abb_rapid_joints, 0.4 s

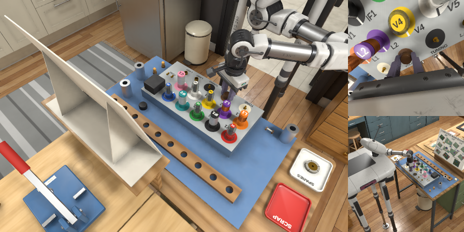R joints -80 94 79 135 80 95 145, 566 73 938, 0 0 -100, -34 -94 0, 28. Torso joints 613. Base. Camera 1123 299 1572, -45 -39 -80, -66 75 0
MoveAbsJ [-80.2,93.6,79.1,134.8,80.0,95.2,144.8], vmax, fine, tool0;
g_MoveTo 28.3;
Set_torso [612.5];
Set_base [0.0,0.0,0.0];

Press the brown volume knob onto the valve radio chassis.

MoveAbsJ [-80.3,93.7,78.8,134.7,79.4,95.4,144.8], vmax, fine, tool0;
g_MoveTo 40.3;
Set_base [-0.1,-0.2,0.0];
